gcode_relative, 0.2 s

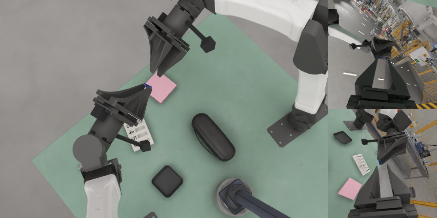R 347 9 234, -21 89 -41, 38 46 80, 24. L 333 57 205, 41 -90 15, 81 28 -52, 22. Camera 100 170 929, 22 -16 -96, -57 -82 1

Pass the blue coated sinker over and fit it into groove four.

T1 G91 G1 X-2.0 Y3.0 Z-2.6 A0.1 B-0.2 C0.5 S24.1
T2 G91 G1 X0.0 Y0.0 Z0.0 A0.0 B0.0 C0.0 S20.1
